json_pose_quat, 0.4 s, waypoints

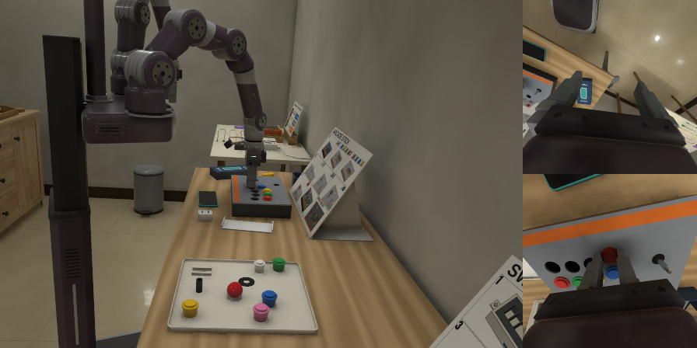R 435 -34 930, 0 0 -100, 33 94 0, 28. L 235 373 1169, 0 0 -100, 0 100 0, 94. Base. Camera -138 -1321 1380, 41 87 -28, 91 -41 7
{"right": {"position": [0.435, -0.034, 0.930], "rotation": [0.001, 0.166, 0.986, 0.000], "gripper": 0.028}, "left": {"position": [0.235, 0.373, 1.169], "rotation": [0.001, 0.000, -1.000, 0.000], "gripper": 0.094}, "base": [0.000, 0.000, 0.000]}

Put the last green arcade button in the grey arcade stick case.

{"right": {"position": [0.434, -0.037, 0.948]}}
